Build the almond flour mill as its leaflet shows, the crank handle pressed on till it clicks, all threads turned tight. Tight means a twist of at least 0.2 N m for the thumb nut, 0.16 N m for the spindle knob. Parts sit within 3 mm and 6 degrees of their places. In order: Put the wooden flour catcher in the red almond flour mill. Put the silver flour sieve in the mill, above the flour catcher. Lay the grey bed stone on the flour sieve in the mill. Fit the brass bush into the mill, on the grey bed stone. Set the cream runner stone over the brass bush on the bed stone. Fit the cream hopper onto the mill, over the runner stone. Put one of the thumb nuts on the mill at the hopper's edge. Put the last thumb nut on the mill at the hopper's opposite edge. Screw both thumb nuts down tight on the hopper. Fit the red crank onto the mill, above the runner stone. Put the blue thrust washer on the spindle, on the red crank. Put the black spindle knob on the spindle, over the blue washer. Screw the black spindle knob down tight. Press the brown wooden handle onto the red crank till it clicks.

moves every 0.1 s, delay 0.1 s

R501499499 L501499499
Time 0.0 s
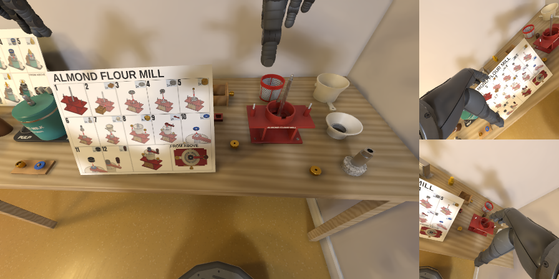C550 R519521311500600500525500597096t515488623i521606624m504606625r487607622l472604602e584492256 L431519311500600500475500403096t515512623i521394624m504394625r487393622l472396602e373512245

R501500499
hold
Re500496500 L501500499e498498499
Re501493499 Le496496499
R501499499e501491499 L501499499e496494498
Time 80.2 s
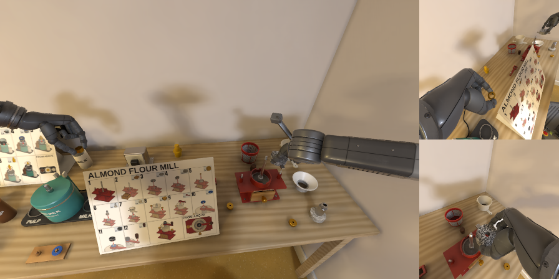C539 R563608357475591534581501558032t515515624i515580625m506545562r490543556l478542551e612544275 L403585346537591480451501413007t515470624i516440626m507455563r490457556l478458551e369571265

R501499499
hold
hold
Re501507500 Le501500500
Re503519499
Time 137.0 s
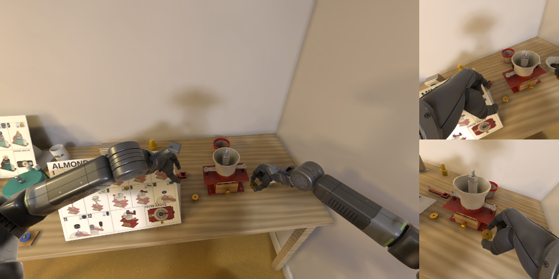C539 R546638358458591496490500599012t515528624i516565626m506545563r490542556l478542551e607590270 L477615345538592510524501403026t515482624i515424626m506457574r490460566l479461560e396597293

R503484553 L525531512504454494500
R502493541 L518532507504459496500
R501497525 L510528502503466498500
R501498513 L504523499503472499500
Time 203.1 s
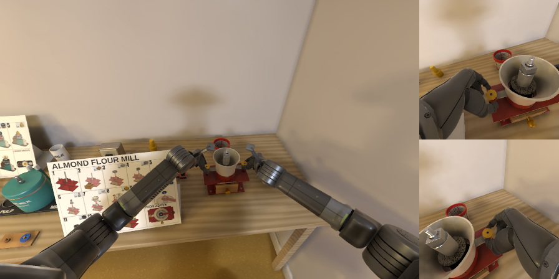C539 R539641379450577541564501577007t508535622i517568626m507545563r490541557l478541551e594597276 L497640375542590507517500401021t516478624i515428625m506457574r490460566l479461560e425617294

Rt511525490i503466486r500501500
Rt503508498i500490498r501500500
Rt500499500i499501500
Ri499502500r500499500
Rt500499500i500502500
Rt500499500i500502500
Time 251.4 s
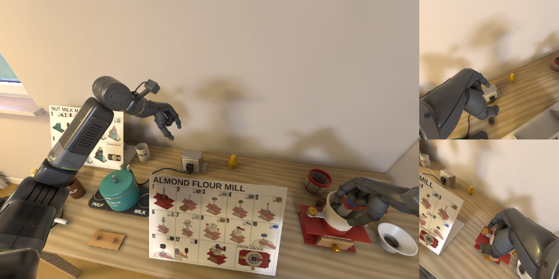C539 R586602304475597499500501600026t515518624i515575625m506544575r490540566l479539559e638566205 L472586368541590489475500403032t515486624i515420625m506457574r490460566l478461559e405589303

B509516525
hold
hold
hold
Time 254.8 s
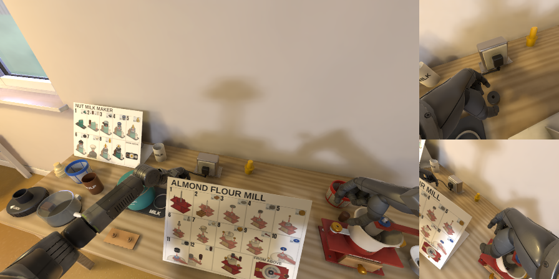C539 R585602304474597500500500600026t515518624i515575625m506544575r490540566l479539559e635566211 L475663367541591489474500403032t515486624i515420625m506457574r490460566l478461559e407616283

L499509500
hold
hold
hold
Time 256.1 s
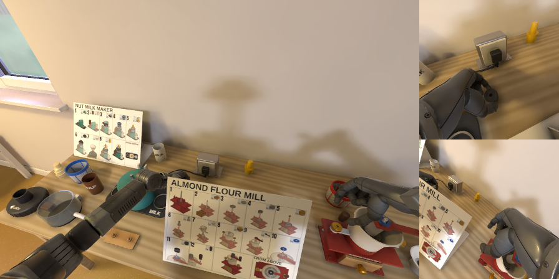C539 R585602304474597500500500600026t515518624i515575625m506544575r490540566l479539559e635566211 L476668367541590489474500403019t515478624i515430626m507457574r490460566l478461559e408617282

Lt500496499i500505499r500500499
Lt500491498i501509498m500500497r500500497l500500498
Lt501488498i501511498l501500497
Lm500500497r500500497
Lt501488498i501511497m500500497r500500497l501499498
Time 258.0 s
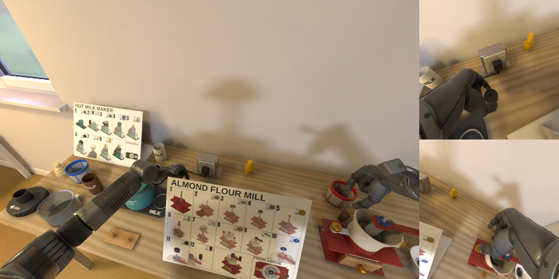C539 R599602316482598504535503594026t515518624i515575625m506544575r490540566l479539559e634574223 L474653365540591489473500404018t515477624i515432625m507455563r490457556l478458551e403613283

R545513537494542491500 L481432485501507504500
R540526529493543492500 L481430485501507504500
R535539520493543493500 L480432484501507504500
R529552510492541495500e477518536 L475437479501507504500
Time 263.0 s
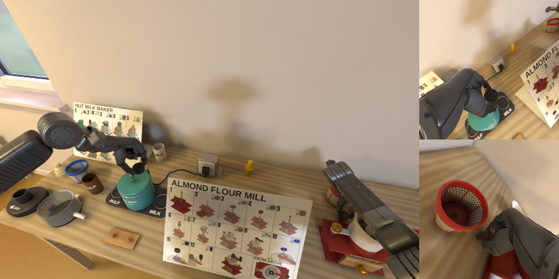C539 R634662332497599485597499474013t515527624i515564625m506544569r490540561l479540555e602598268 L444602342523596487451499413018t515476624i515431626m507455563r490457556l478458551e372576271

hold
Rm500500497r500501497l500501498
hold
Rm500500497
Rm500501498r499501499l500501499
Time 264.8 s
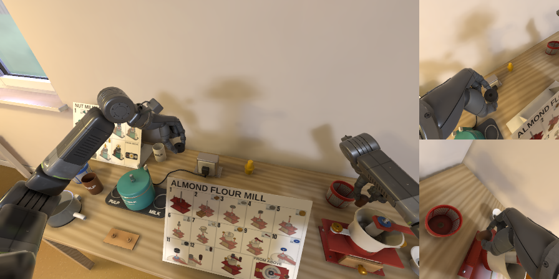C539 R632629330497599486597500475013t515527624i515564625m506545563r490542556l478541551e614586264 L478591356533593483456500410018t515476624i515431626m507455563r490457556l478458551e399589302

R498436491500500501500e521426496 L541485517499498496500
R498436486e516428491 L531489512499499497500
R495446475e515439482 L517493506500499498500
R490468458e517456469 L505496502e505499503
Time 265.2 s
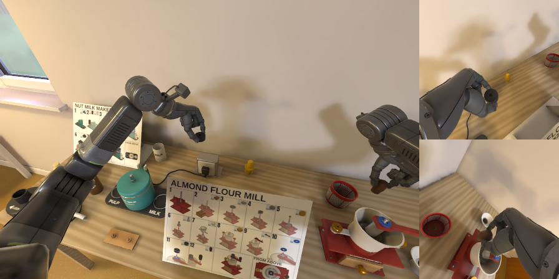C539 R632602326497599486597499475013t515527624i515564625m506545563r490542556l478541551e624552260 L495586363538591482458500409018t515476624i515431626m507455563r490457556l478458551e414588312

R488487453e517473465 Le502500500
R490497461e512486473 L499500498
R494499477e506493485
hold
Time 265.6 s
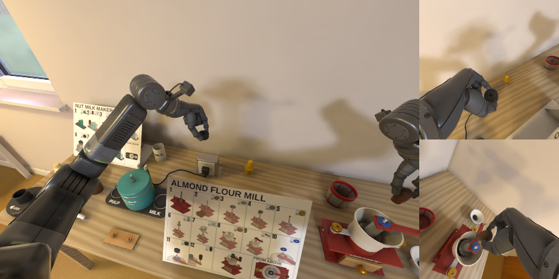C539 R628597312497599486597500475013t515527624i515564625m506545563r490542556l478541551e629545250 L496585364538591483459501409018t515476624i515431626m507455563r490457556l478458551e415589313

hold
R499499500
hold
hold
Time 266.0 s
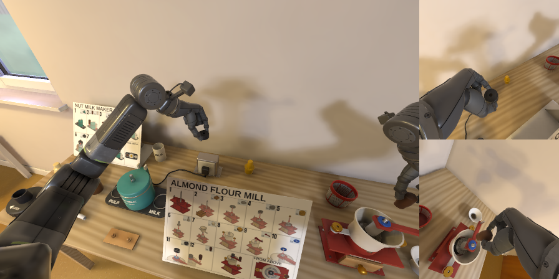C539 R627597309496599485597500475013t515527624i515564625m506545563r490542556l478541551e630544248 L496585364538591483459500409018t515476624i515431626m507455563r490457556l478458551e415589312

hold
R499498499
R498498499 L498499499
hold
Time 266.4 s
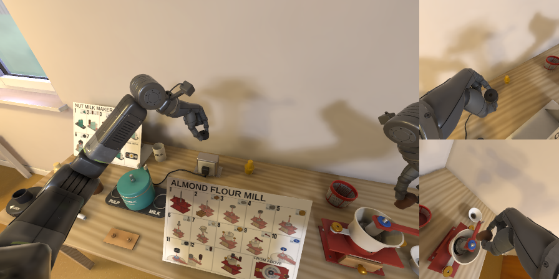C539 R627597309496599485597500475013t515527624i515564625m506545563r490542556l478541551e630544248 L496585364538591483459500409018t515476624i515431626m507455563r490457556l478458551e415589313

hold
hold
hold
B497494493
B492483480
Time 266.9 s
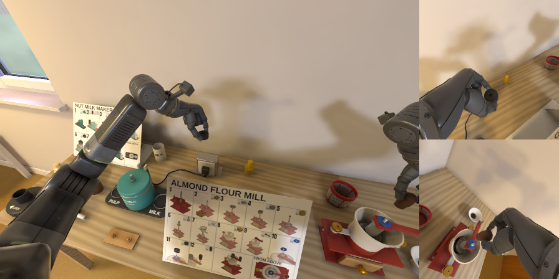C539 R627596309496599485597500475013t515527624i515564625m506545563r490542556l478541551e630544248 L495585363538591483459500409018t515476624i515431626m507455563r490457556l478458551e415589312

L501498498 B486469464
B481458450
B476450441
B473445435
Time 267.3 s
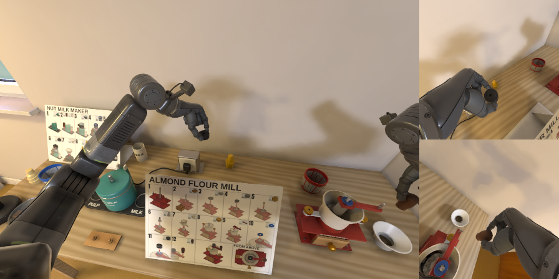C539 R628596308496599485597500475013t515527624i515564625m506545563r490542556l478541551e628544251 L496585363539591483459501409018t515476624i515431626m507455563r490457556l478458551e412588311

B473444434
R496497500 B475448437
B478454445
B483464457
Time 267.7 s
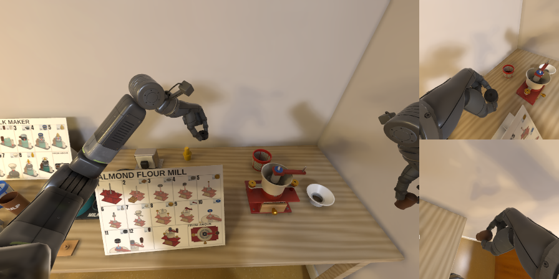C539 R627597309496599486597500475013t515527624i515564625m506545563r490542556l478541551e626544253 L495585363538591483459500409018t515476624i515431626m507455563r490457556l478458551e409589313

B488475470
B495489486
hold
hold
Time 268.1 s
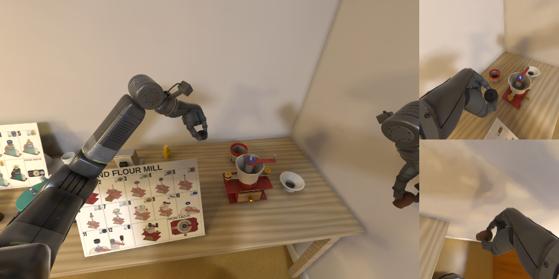C539 R626597310496599486597500475013t515527624i515564625m506545563r490542556l478541551e627544250 L494585364538591483459501409018t515476624i515431626m507455563r490457556l478458551e412589314

hold
hold
hold
hold
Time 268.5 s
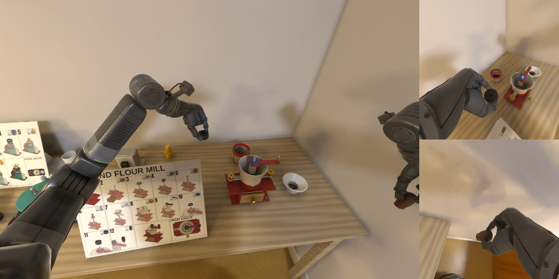C539 R627596309496599485597500475013t515527624i515564625m506545563r490542556l478541551e630544248 L495585363539591483459500409018t515476624i515431626m507455563r490457556l478458551e415589312

hold
hold
hold
hold
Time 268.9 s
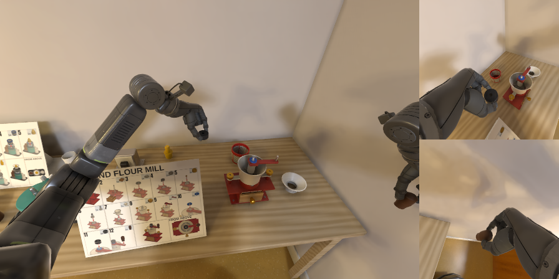C539 R627596309496599485597500475013t515527624i515564625m506545563r490542556l478541551e629544248 L495585364538591483459500409018t515476624i515431626m507455563r490457556l478458551e415589313

L507503500
L517508501
L532517503
L545525506
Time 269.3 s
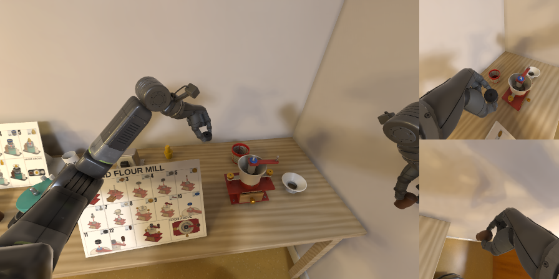C539 R627596309496599485597500475013t515527624i515564625m506545563r490542556l478541551e630544248 L500588364538591483459500409018t515476624i515431626m507455563r490457556l478458551e417589313

L555531508500499500500
L559532508500499499500
L558532507t501490498i502512497
L553529506
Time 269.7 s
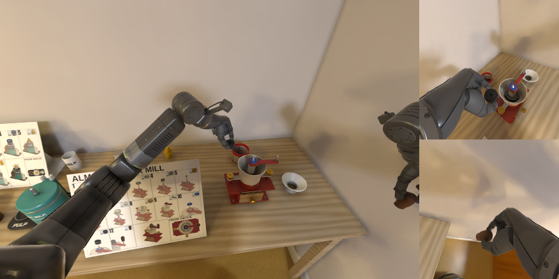C539 R627597309496599485597500475013t515527624i515564625m506545563r490542556l478541551e629544248 L522600367539590482459500409018t515476624i515431626m507455563r490457556l478458551e432594315

L539522505
L524513503
L509505502
L502501500
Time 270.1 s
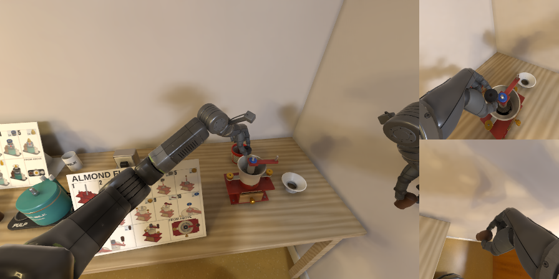C539 R627597309496599485597500475013t515527624i515564625m506545563r490542556l478541551e629544248 L536609369539590483459500409018t515476624i516432625m507455563r490457556l478458551e445596316

hold
hold
hold
L505500496
L511501494
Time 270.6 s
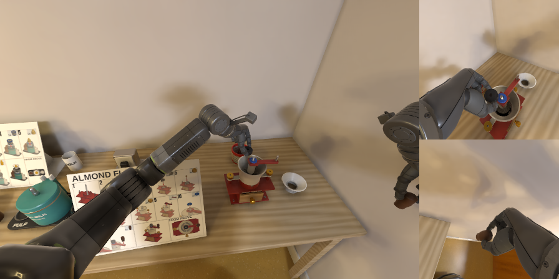C539 R627596309496599485597500475013t515527624i515564625m506545563r490542556l478541551e629544248 L537609369539590483459500409018t515476624i516432625m507455563r490457556l478458551e446596316

L515503492
L514504493500499500500
L509506495
L503507497
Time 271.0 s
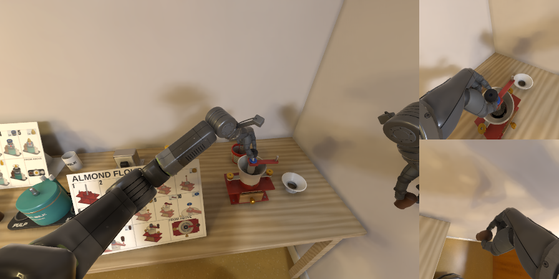C539 R627597309496599485597500475013t515527624i515564625m506545563r490542556l478541551e629544248 L543611367539591483460500408018t515476624i516432625m507455563r490457556l478458551e450597315

L498506499
L498505500
L498503500
hold
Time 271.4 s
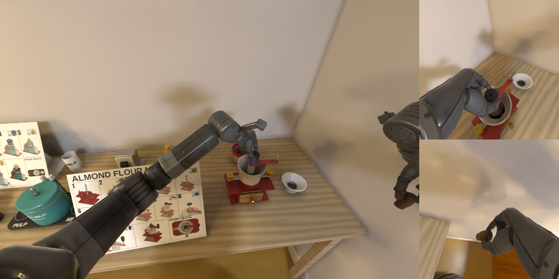C539 R627596309496599485597500475013t515527624i515564625m506545563r490542556l478541551e629544248 L543613366539590483460501408018t516477624i516432625m507455563r490457556l478458551e450598314

hold
hold
L497501500
L498498500
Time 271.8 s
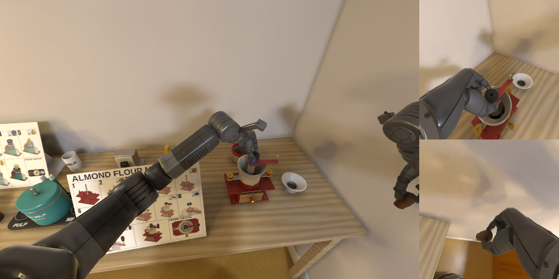C539 R627597309496599485597500475013t515527624i515564625m506545563r490542556l478541551e629544248 L543613366539591483460500408018t516477624i516432625m507455563r490457556l478458551e450598314

hold
hold
L498498498
L498498498
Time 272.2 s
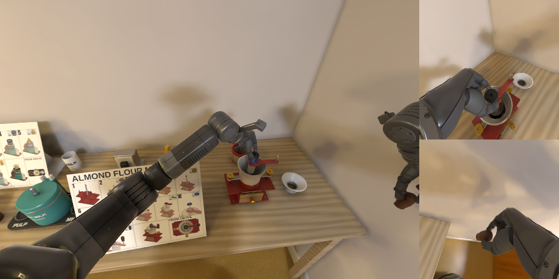C539 R627596309496599485597500475013t515527624i515564625m506545563r490542556l478541551e629544248 L543613366539591483460500408018t515477624i516432625m507455563r490457556l478458551e450598314

hold
L500499499
hold
L501498499
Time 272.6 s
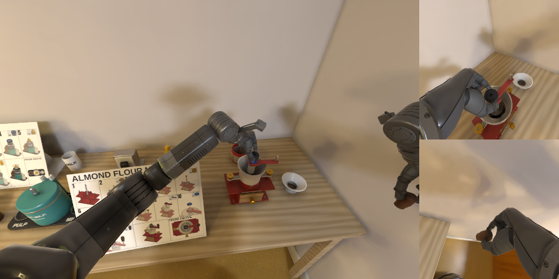C539 R627596309496599485597500475013t515527624i515564625m506545563r490542556l478541551e629544248 L543613366539590483460500408018t515477624i516432625m507455563r490457556l478458551e450598314

hold
L499498500
hold
L498499500
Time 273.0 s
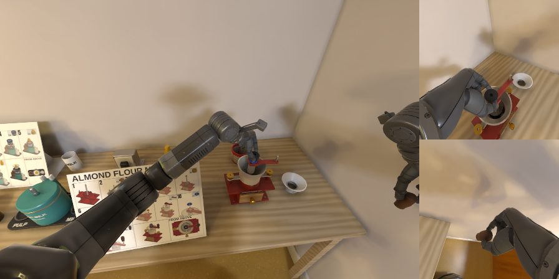C539 R627596309496599485597500475013t515527624i515564625m506545563r490542556l478541551e629544248 L543613366539591483460500408018t515477624i516432625m507455563r490457556l478458551e450598314

L498499500
L497499499t503489498i501511497
hold
L498499498
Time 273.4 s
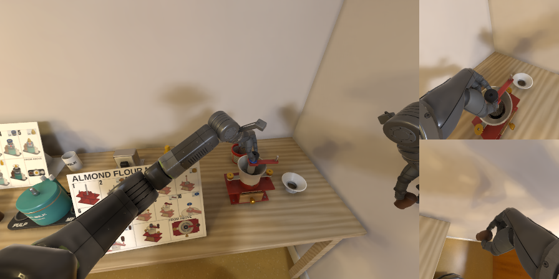C539 R627596309496599485597500475013t515527624i515564625m506545563r490542556l478541551e629544248 L543613366539591483460500408018t516477624i516432625m507455563r490457556l478458551e450598314

L499500499
L500501499
Lt500489498
hold
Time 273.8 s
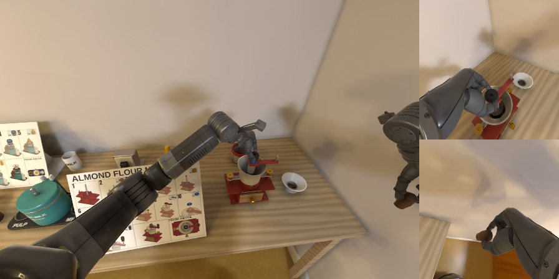C539 R627596309496599485597500475013t515527624i515564625m506545563r490542556l478541551e629544248 L543614366539591483460500408019t517477624i515432625m507455563r490457556l478458551e450598314

Rt500516496r500501500
hold
hold
L499501499
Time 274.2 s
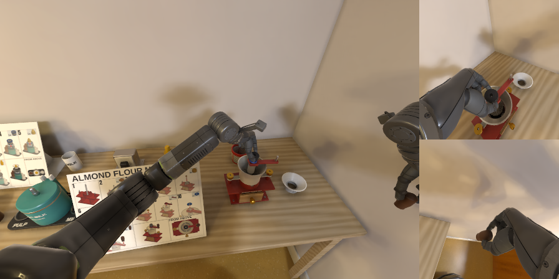C539 R627596309496599485597500475013t514527624i515565625m506545563r490543556l478541551e629544248 L543614366539591483460500408019t516477624i515432625m507455563r490457556l478458551e450598314

L499502499
Rt503515496 L499502499
hold
hold
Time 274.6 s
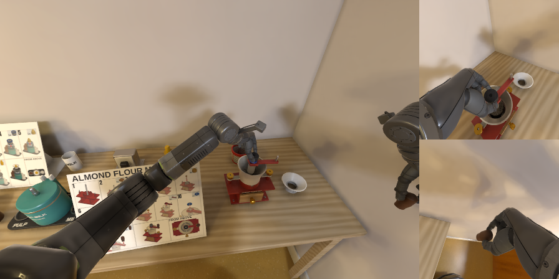C539 R627596309496599485597500475013t513527624i515565625m506545563r490543556l478541551e629544248 L543614366539591483460500408019t515477624i515432625m507455563r490457556l478458551e450599314

Lt501494499i501506499
Lt500501500i500501500
Li500499500
Lt500502500i500499500
L499500499t500502500i500498500
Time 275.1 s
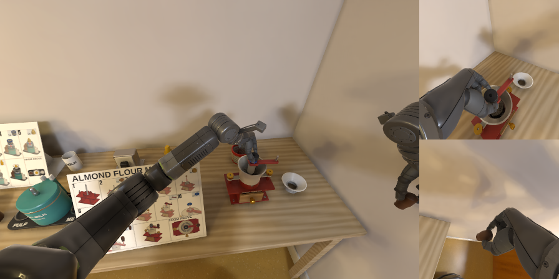C539 R627596309496599485597500475013t514527624i515565625m506545563r490543556l478541551e629544248 L543614366539590483460500408021t515478624i515430625m507455563r490457556l478458551e450599314

Lt500503500i500498500
Lt500503500i500496500
Li500496500m500501504r500502502l500501501
Rt504515496i502486496 Lm500501506r500501504l501502505
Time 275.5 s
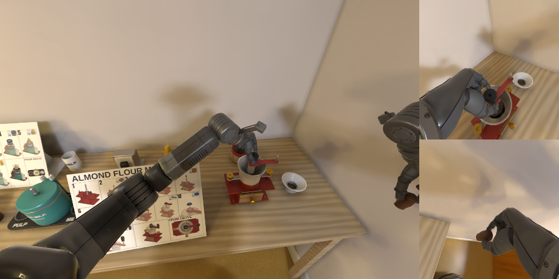C539 R627596309496599485597500475013t514527624i515565625m506545563r490543556l478541551e629544248 L543615366539591483460500408026t515481624i515427625m507455563r490457556l478458551e450599314

Lm500500506r500503505l500501503
Li500499500m499500506r500501506l500501502
Lm499501505l501502503
L498499499499500496500m500501504r500499503
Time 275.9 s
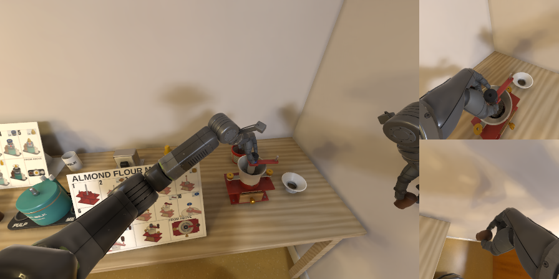C539 R627596309496599485597500475013t516527624i515565625m506545563r490543556l478541551e629544248 L543615366539590483460500408027t515482624i515425625m506456571r490460563l478460555e450599314

L497500499496500490500r500500502
L495501499493500485500r500500502l500500501
L495500500492500483500
L496500500494500486500l500499501
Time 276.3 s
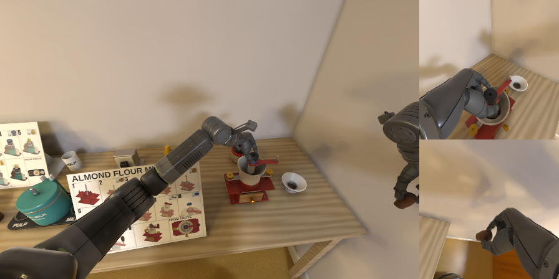C539 R627596309496599485597500475013t516527624i515565625m506545563r490543556l478541551e629544248 L543615366554581476460500408027t515482624i515424625m506457574r490460566l479462558e447604311

hold
Rt500515496 Ll500499501
Ll500500501
hold
